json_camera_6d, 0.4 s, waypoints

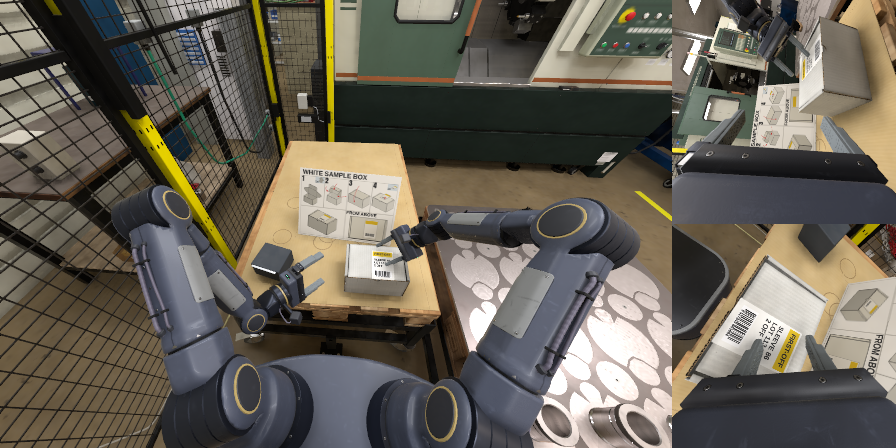R 172 105 792, -61 46 65, -39 -88 26, 61. L -51 140 685, 74 -41 54, -2 79 62, 110. Base. Head 5 48. Camera 953, 0 -67 -74
{"right": {"position": [0.172, 0.105, 0.792], "rotation": [-0.690, 0.096, -0.717, -0.392, -0.883, 0.259], "gripper": 0.061}, "left": {"position": [-0.051, 0.140, 0.685], "rotation": [0.676, 0.465, -0.572, -0.018, 0.786, 0.618], "gripper": 0.110}, "base": [0.000, 0.000, 0.000], "head": [0.086, 0.839]}

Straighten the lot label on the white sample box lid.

{"right": {"position": [0.167, 0.104, 0.808], "rotation": [-0.691, 0.105, -0.716, -0.381, -0.894, 0.237], "gripper": 0.049}, "left": {"position": [-0.051, 0.140, 0.686], "rotation": [0.676, 0.464, -0.573, -0.017, 0.787, 0.617], "gripper": 0.110}, "base": [0.000, 0.000, 0.000], "head": [0.085, 0.839]}
